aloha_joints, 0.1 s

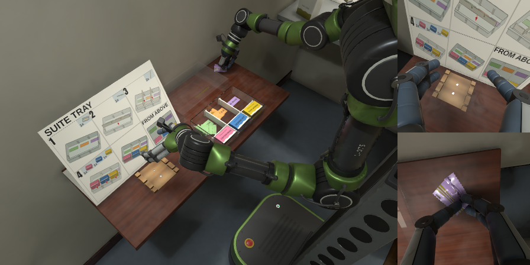R joints 8 34 44 39 -78 72, 676 -240 18, 14 -5 -99, -3 -100 4, 1, tips 0 -12 145, 12 4 147, -12 9 146. L joints 30 -16 117 52 -69 55, 507 353 156, 72 26 -64, 34 -94 0, 82, tips 0 50 145, 12 -49 146, -12 -49 147. Torso joints 751. Base. Camera 56 664 895, 40 -47 -79, -74 -67 2
[0.529, -0.273, 2.034, 0.915, -1.201, 0.962, 0.65, 0.000, 0.050, 0.145, 0.012, -0.049, 0.146, -0.012, -0.049, 0.147, 0.140, 0.587, 0.771, 0.685, -1.359, 1.259, 0.01, 0.000, -0.012, 0.145, 0.012, 0.004, 0.147, -0.012, 0.009, 0.146, 0.751, 0.000, 0.000, 0.000]

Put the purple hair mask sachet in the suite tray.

[0.529, -0.273, 2.035, 0.915, -1.201, 0.963, 0.65, 0.000, 0.050, 0.145, 0.012, -0.049, 0.146, -0.012, -0.049, 0.147, 0.140, 0.580, 0.791, 0.681, -1.372, 1.270, 0.00, 0.000, -0.013, 0.145, 0.012, 0.001, 0.147, -0.012, 0.005, 0.146, 0.751, 0.000, 0.000, 0.000]
